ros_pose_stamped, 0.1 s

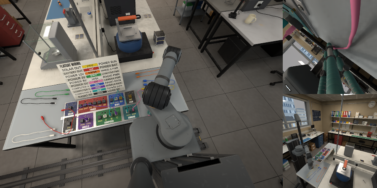R 253 45 883, -73 52 -44, 36 -26 -90, 21. Base. Camera 3 158 1707, 46 -8 -89, -17 -98 0
pose: {position: {x: 0.2530, y: 0.0451, z: 0.8833}, orientation: {x: -0.756, y: -0.388, z: 0.242, w: 0.469}}
gripper: {position: 0.0214}
base: {forward: 0.0000, left: 0.0000, turn_left: 0.000}

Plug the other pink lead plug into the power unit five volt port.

pose: {position: {x: 0.2520, y: 0.0442, z: 0.8816}, orientation: {x: -0.756, y: -0.390, z: 0.243, w: 0.466}}
gripper: {position: 0.0102}
base: {forward: 0.0000, left: 0.0002, turn_left: 0.000}
